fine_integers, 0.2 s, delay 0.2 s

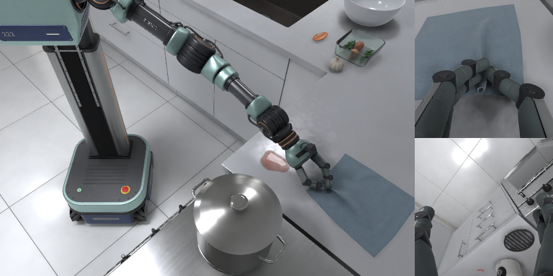R 627 7 1237, 0 0 -100, 0 100 0, 126, tips 0 -75 146, 12 74 147, -12 74 147. L 524 875 931, 60 64 -48, 64 -75 -19, 0, tips 0 9 146, 12 -1 147, -12 -11 150. Camera 1037 538 1780, -63 0 -78, 0 100 0
62747,671,123744,-13,-31399,23,12610,0,-7488,14559,1151,7362,14675,-1152,7362,14675,52358,87463,93129,-22410,-6883,-12042,0,0,912,14580,1151,-101,14714,-1152,-1081,14962

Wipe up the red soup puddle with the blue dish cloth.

62839,801,123693,-11,-31388,26,12610,0,-7487,14560,1151,7360,14675,-1151,7360,14675,52426,87309,92553,-22514,-6984,-12020,0,0,301,14428,1152,200,14555,-1152,18,14570
